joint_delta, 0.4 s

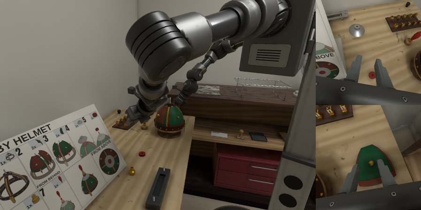R joints 72 13 -124 79 -22 -34 -52, 603 -86 72, 53 18 -83, 33 -94 0, 40. L joints 44 75 -88 119 -2 -37 -96, 475 401 186, 69 -12 -72, -17 -99 0, 29. Torso joints 914. Base. Camera -80 914 524, 59 -74 -33, -78 -63 1

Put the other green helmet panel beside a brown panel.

R466485513420522539457500 L500500500500501500499500 B500500500
